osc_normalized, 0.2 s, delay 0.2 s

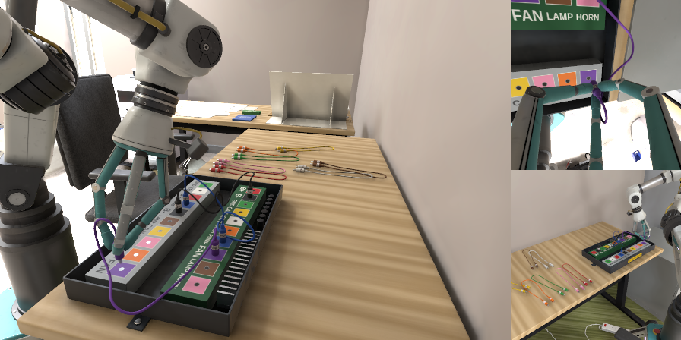R 186 -460 79, -36 -12 -93, -88 -29 38, 8, tips 0 -11 198, 11 4 199, -7 4 199. Base. Camera 187 -887 346, 44 82 -36, 89 -46 2

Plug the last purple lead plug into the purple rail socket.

[0.000, 0.000, -0.044, 0.018, -0.008, 0.005, 0.87, 0.000, 0.000, 0.000, 0.000, 0.000, 0.000, 0.000, 0.000, 0.000, 0.000, 0.000, 0.000]
